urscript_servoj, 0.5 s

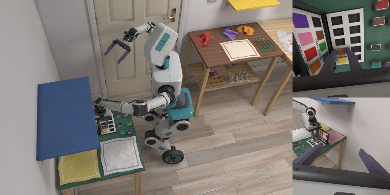R joints 106 79 -70 134 -81 46 -161, 434 -134 1081, 63 68 -38, 73 -68 0, 128. L joints -50 139 38 90 121 -70 -48, 501 310 824, 0 0 -100, -98 -20 0, 37. Torso joints 205. Base. Camera 263 1407 2419, -4 -65 -76, -100 5 1
servoj([1.8452, 1.3743, -1.2285, 2.3393, -1.4056, 0.8096, -2.8159]) # right
rq_move(0) # right
servoj([-0.8644, 2.4198, 0.6652, 1.5779, 2.1081, -1.2260, -0.8430]) # left
rq_move(181) # left
set_torso([0.205])
set_base([0.000, 0.000, 0.0000])

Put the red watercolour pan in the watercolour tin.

servoj([1.8450, 1.3749, -1.2285, 2.3394, -1.4050, 0.8091, -2.8168]) # right
servoj([-0.8166, 2.4265, 0.6760, 1.6269, 2.1220, -1.2478, -0.7977]) # left
